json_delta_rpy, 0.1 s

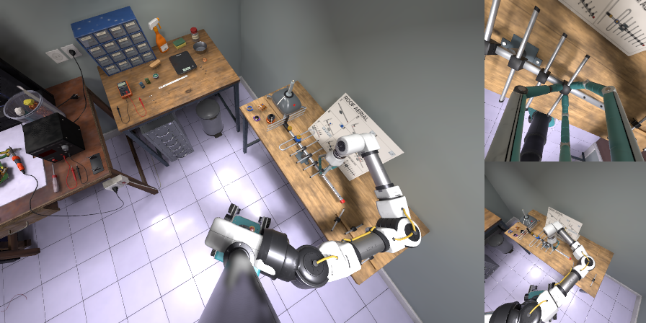R 522 -294 94, -5 -4 -100, -62 -78 6, 18, tips 0 -12 198, 15 9 199, -14 8 199. Base. Camera 71 12 1035, 33 14 -93, 36 -93 -1

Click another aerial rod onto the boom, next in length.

{"arm": {"position": {"x": 0.2, "y": 0.5, "z": 0.4}, "grip": 0.02, "thumb": {"thumb_x": 0.0, "thumb_y": -9.9, "thumb_z": 4.2}, "index": {"index_x": 13.8, "index_y": 9.5, "index_z": 7.2}, "middle": {"middle_x": -14.7, "middle_y": 8.1, "middle_z": 7.0}}}
